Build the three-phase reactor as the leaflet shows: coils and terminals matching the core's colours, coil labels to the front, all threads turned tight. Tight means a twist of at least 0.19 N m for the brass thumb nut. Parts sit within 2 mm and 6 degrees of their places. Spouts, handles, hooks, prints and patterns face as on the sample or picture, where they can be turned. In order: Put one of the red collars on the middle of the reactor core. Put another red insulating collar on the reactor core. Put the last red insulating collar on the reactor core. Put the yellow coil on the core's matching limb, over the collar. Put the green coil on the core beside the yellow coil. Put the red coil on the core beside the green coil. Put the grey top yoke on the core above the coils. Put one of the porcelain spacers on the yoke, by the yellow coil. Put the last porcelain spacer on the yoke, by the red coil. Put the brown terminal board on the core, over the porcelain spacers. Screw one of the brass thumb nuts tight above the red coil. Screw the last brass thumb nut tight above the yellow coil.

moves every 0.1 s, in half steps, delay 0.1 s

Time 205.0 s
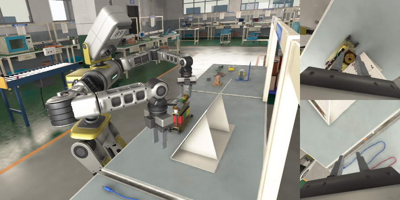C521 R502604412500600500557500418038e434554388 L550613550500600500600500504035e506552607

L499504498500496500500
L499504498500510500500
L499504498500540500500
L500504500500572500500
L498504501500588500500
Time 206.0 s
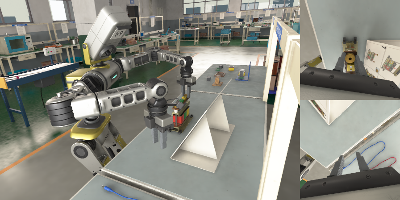C521 R502604412500600500557500418038e434554388 L550613550500600500568500427028e506554608

hold
hold
L500504500500532500500
L500504500500554500500e500500500
L500504500500542500500
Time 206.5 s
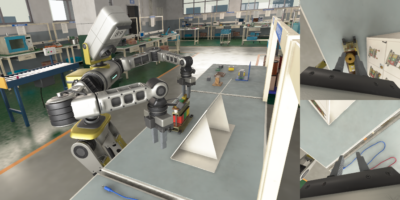C521 R502604412500600500557500418038e434554388 L550613550500600500555500416028e506554608

L501504502500518500500
hold
hold
L500500500500500500500
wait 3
L500500500500500500511
hold
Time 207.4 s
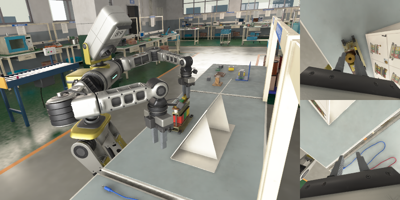C521 R502604412500600500557500418038e434554388 L549613550500600500544500410027e506554608

hold
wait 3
L500498500500498500500
L501496502500496500462
hold
hold
